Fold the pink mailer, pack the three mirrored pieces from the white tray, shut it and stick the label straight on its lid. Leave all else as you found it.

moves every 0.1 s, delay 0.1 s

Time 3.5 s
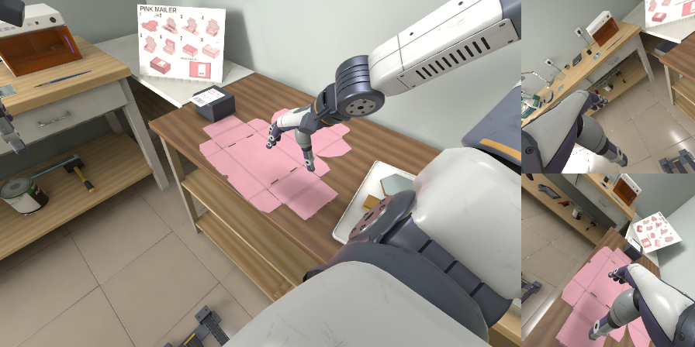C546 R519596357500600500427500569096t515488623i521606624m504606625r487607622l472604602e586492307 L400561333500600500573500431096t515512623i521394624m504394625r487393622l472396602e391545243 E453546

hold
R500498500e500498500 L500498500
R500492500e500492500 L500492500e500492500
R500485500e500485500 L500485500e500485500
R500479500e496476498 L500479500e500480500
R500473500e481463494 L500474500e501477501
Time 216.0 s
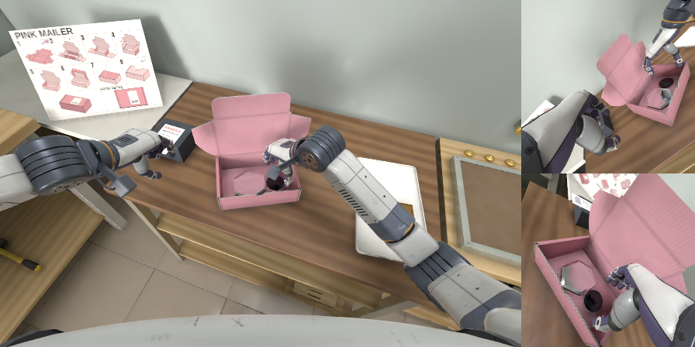C555 R514638352499600502447497584072t515503625i521590625m504590625r487591622l472592608e586620279 L446614339512597523456526414028t515483624i515424626m506456575r490459565l478461560e363565256 E500555

R565494486500516500500
R566496487500516500500
R564498487499517500500
R563501487499518500500
R564506487500518499500
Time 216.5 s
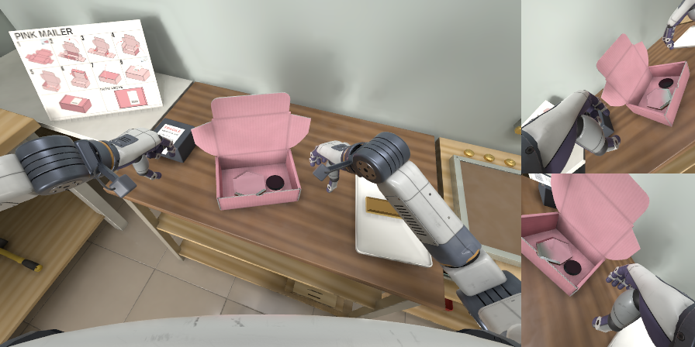C555 R546634344499600502472497596072t515503625i521590625m504590625r487591622l472592608e605617263 L445614339512597523456526414028t515483624i515424626m506456575r490459565l478461560e363565256 E500555

R563512487500518499500
R562516487500519500500
R562518488500520500500
R563518488499520499500
R558517488499518499500
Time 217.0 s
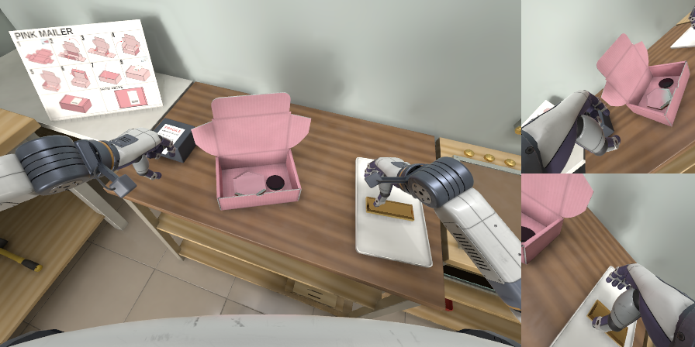C555 R579640337499600502507498600072t515503625i521590625m504590625r487591622l472592608e618610241 L445614339512597523456526414028t515483624i515424626m506456575r490459565l478461560e363565256 E500555

R537511492500512499500
hold
R500501501
hold
R499502500t500504500i500495500m500495500r500496500l500496501
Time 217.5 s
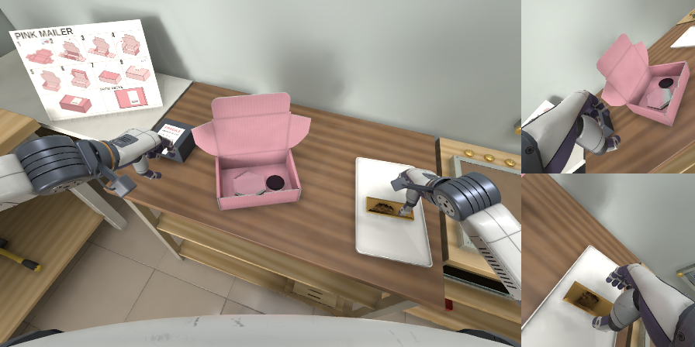C555 R596645334500600502524498597072t515503625i521590625m504590625r487591622l472592608e621608232 L445614339512597523456526414028t515483624i515424626m506456575r490459565l478461560e363565256 E500555

R500513500500499500500
R501526500t500501500i499500500m501500500
R501533500t500509500i500496500m500498500
R500531500t500502500i500499500m500499500
R499521500t500508500i500495500m500496500
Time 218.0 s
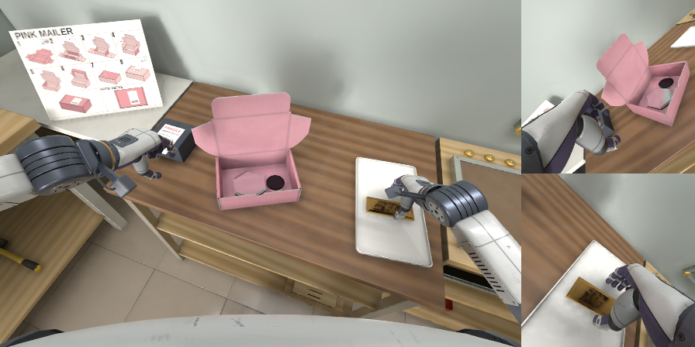C555 R596656334500600502523498597062t515509625i521586626m504587625r488587622l472588609e617611230 L446614339512597523456526414028t515483624i515424626m506456575r490459565l478461560e363565256 E500555

R500511500t500497500i500501500m500499500
Rm500501500
R500501500m500501500
hold
hold
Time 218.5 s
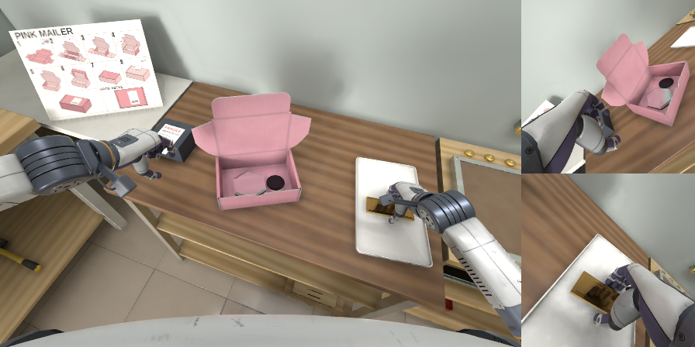C555 R596660334501600502523498597062t515508625i521586626m504586625r488587622l472588609e616612230 L446614339512597523456526414028t515483624i515424626m506456575r490459565l478461560e363565256 E500555

Rt500504500i500495500m500495500r500496500l500495500
hold
Rm500495500r500495500l500496500
Rt500504500i500495500m500495500r500495500l500496500
Rt500504500i500495500m500495500r500495500l500496500
Ri500495500m500495500r500495500l500496500
